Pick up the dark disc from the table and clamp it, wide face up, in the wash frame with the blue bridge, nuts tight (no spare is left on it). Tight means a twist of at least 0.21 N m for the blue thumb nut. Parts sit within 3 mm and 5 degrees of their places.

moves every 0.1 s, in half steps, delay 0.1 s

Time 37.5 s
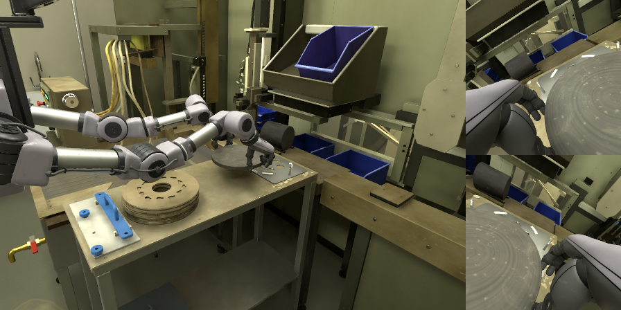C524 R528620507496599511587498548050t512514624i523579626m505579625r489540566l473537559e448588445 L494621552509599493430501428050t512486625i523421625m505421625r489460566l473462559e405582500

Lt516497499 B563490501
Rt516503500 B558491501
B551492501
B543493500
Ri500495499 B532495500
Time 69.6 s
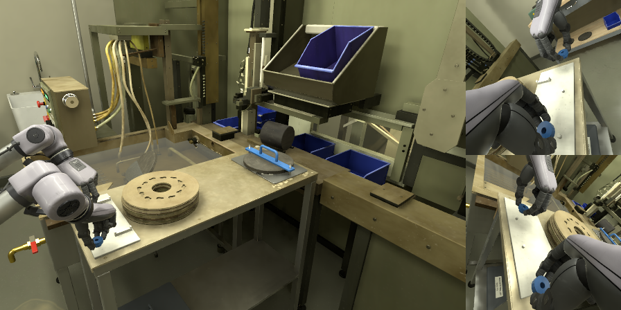C524 R412627406501600501514499599023t515526624i522563625m505564625r488542556l473539552e345601341 L384627449500600500404500528022t515473624i522436625m505435625r488458556l472461551e301601411

R534484489500536500500m500493498r500501499l500501499 L515484520500464500500
R535484490500536500500 L514484522500462500500
R538484489500536500500 L514486522500462500500
R536484488500536500500 L514486522502464501500
R536484488500538500500 L517484521502464501500
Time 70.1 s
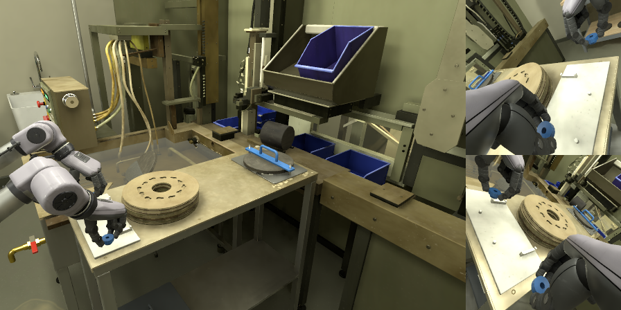C524 R421623403500600500546500589023t515526624i522563625m505564625r488543556l472540551e347599342 L387623454500600499400500495022t515473624i522436625m505435625r488458556l472460551e303599409

R535486490501536498500 L515484520500464500500
R535484490501536498500 L515486520500462500500
R534486489500536500500 L515486520503464499500
R530488492500530500500 L514486517503470499500
R523490493498524499500 L509490513500476500500
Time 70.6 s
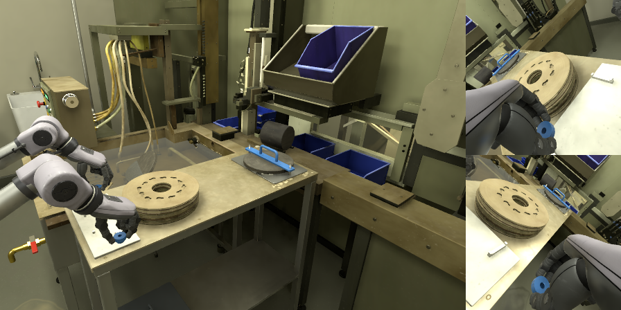C524 R430619400500600501571499570023t515526624i522563625m505564626r488543556l472540551e349595342 L391619460500600500407500463022t515473624i522436625m505435625r488458556l472460551e306594408

R512494497 L505494509
R503498499500504500500
L500500500502500501500
L498502499
hold
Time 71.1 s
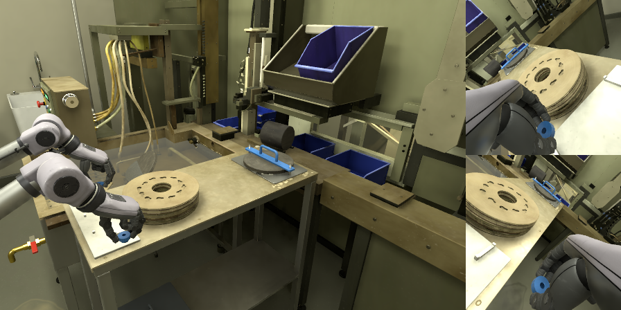C524 R432618400500600501575500566023t515526624i522563625m505564626r488543556l472540551e349594343 L392618461500600500409500458022t515473624i522436625m505435625r488458556l472460551e307593408

B501500500
B504500500
B509501501
B516501501
B523501501
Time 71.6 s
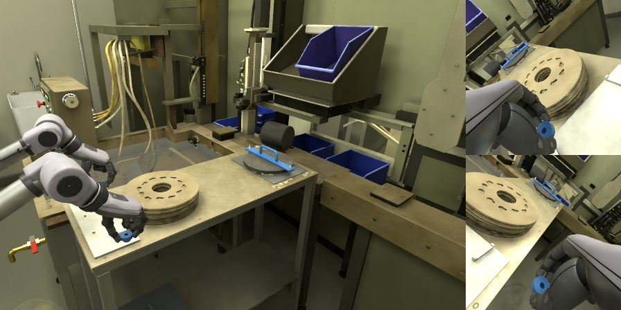C524 R434618402500600500575500566023t515526624i522563625m505564626r488543556l472540551e352594345 L394618463500600500409500458022t515473624i522436625m505435625r488458556l472460551e309593410

B529501502
B535502502
B542503503
R503498503 B547503503
B552503504
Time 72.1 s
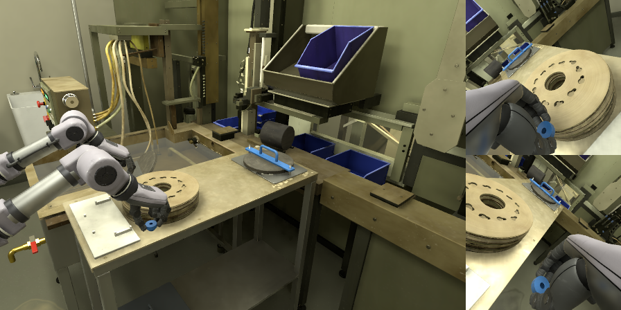C524 R449618416500600500575500567023t515526624i522563625m505564626r488543556l472540551e367594358 L409618476500600500410500457022t515473624i522436625m505435625r488458556l472460551e325593422

B556503504
B560504504
B565504504
B567504504
B571504504
